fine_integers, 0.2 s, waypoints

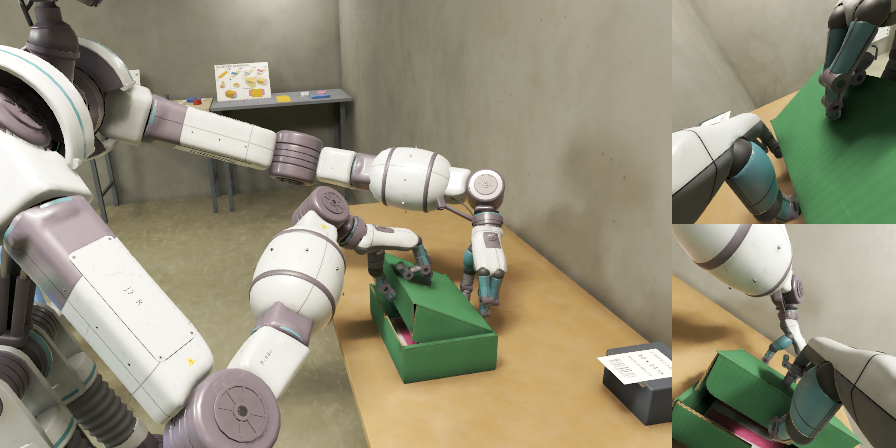R 664 -10 138, 29 1 -96, 96 3 29, 37, tips 21 18 153, 21 97 155, 8 54 92. L 808 -5 68, -20 0 -98, 1 100 0, 46, tips 21 -13 153, 21 -103 154, 9 -55 92. Base. Camera 385 -996 666, 13 93 -36, 99 -16 -5
66368,-967,13820,20322,21030,3084,3661,2107,1841,15303,2124,9659,15471,844,5426,9236,80786,-468,6807,-164,-29425,56,4553,2102,-1317,15325,2061,-10342,15436,892,-5479,9249,0,0,0

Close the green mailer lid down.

65744,-1071,11820,19493,20173,4474,2161,2137,2327,15249,2224,8959,15472,844,5426,9136,80758,-476,6780,-240,-29411,49,4554,2129,-1314,15327,2153,-10307,15462,893,-5481,9262,-9,-15,0
